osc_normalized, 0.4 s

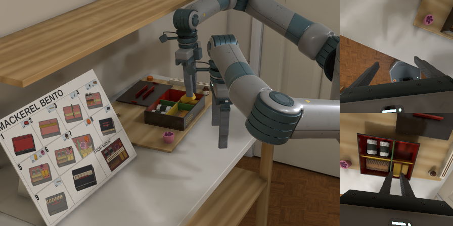R 558 -281 95, -8 4 -100, -45 -89 0, 26. L 516 83 124, 0 0 -100, 0 -100 0, 128. Base. Camera 755 1481 880, -6 -90 -44, -100 7 0

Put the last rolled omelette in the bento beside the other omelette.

[0.000, -0.005, -0.100, 0.013, 0.017, 0.000, 0.65, 0.000, 0.000, 0.000, 0.000, 0.000, 0.000, -1.00, 0.000, 0.000, 0.000]
